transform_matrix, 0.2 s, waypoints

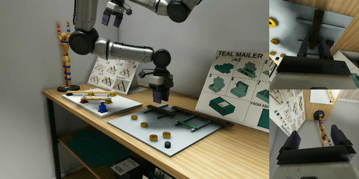R 494 237 396, 15 35 -93, -85 53 6, 94. L 144 10 72, 0 0 -100, 62 -78 0, 34. Camera -702 146 336, 97 -3 -25, -3 -100 -1
right matrix: -0.512 -0.846 0.146 0.494 -0.775 0.529 0.345 0.237 -0.369 0.064 -0.927 0.396; gripper: 0.094
left matrix: 0.781 0.625 0.000 0.144 0.625 -0.781 -0.003 0.010 -0.001 0.002 -1.000 0.072; gripper: 0.034

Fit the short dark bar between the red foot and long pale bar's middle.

left matrix: 0.781 0.625 0.001 0.145 0.625 -0.781 -0.002 0.010 0.000 0.002 -1.000 0.064
